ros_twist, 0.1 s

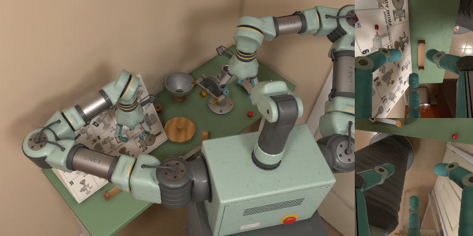R 369 -56 339, 0 0 -100, 13 -99 0, 68, tips 0 -42 146, 37 21 146, -36 21 147. L 356 303 209, -1 0 -100, -52 -85 1, 45, tips 0 30 146, 26 -15 147, -26 -15 147. Base. Camera -388 300 1227, 60 -12 -79, -20 -98 0

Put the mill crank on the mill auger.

right_twist: {linear: {x: 0.000, y: 0.000, z: 0.000}, angular: {x: 0.00, y: 0.00, z: 0.00}}
right_gripper: {position: 0.068}
right_thumb: {thumb_x: 0.000, thumb_y: 0.000, thumb_z: 0.000}
right_index: {index_x: 0.000, index_y: 0.000, index_z: 0.000}
right_middle: {middle_x: 0.000, middle_y: 0.000, middle_z: 0.000}
left_twist: {linear: {x: 0.000, y: 0.000, z: 0.000}, angular: {x: 0.00, y: 0.00, z: 0.00}}
left_gripper: {position: 0.045}
left_thumb: {thumb_x: 0.000, thumb_y: 0.000, thumb_z: 0.000}
left_index: {index_x: 0.000, index_y: 0.000, index_z: 0.000}
left_middle: {middle_x: 0.000, middle_y: 0.000, middle_z: 0.000}
cmd_vel: {linear: {x: -0.037, y: 0.131}, angular: {z: -0.28}}
